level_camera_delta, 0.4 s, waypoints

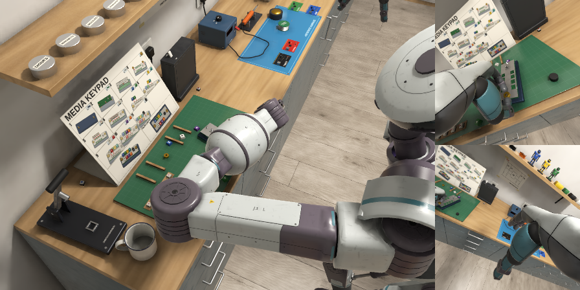R 485 691 1160, 0 100 0, -86 0 51, 119, tips 21 -14 152, 30 130 154, 6 130 155. L 71 1057 881, 0 100 0, 93 0 -38, 7, tips 25 -38 133, 26 -78 135, 9 -54 92. Camera 1097, 1 77 64, 100 -1 0

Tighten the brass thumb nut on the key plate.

R500500501t500500500i500500500 L500500501500506500495t500498500i500505500m500500501
